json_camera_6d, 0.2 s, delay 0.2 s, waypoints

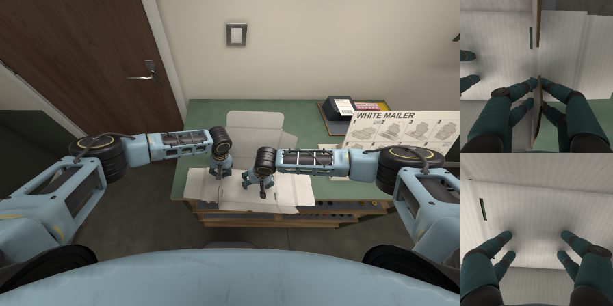R 110 125 712, 0 46 89, -100 3 -2, 73, tips 19 -44 131, 19 45 131, -19 42 131, -19 -43 131. L -36 82 722, -1 56 83, -100 -5 2, 0, tips 19 9 130, 19 -4 129, -19 -9 130, -19 4 129. Base. Head 0 58. Camera 1538, 0 -53 -85
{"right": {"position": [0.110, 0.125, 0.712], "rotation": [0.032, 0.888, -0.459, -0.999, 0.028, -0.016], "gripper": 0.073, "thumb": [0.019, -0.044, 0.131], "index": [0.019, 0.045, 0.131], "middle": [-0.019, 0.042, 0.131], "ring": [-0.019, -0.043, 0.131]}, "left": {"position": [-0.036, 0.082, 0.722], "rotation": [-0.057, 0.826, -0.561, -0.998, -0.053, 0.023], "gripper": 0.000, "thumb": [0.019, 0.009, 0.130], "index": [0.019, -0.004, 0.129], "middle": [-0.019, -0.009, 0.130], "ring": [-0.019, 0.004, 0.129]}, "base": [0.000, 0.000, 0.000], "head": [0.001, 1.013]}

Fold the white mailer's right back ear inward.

{"right": {"position": [0.111, 0.127, 0.712], "rotation": [0.029, 0.892, -0.451, -1.000, 0.026, -0.013], "gripper": 0.055, "thumb": [0.019, -0.037, 0.132], "index": [0.019, 0.035, 0.132], "middle": [-0.019, 0.043, 0.131], "ring": [-0.019, -0.043, 0.131]}, "left": {"position": [-0.034, 0.097, 0.731], "rotation": [-0.055, 0.935, -0.352, -0.998, -0.049, 0.026], "gripper": 0.000, "thumb": [0.019, -0.009, 0.120], "index": [0.019, 0.021, 0.112], "middle": [-0.019, 0.021, 0.111], "ring": [-0.019, -0.021, 0.113]}, "base": [0.000, 0.000, 0.000], "head": [0.002, 1.013]}
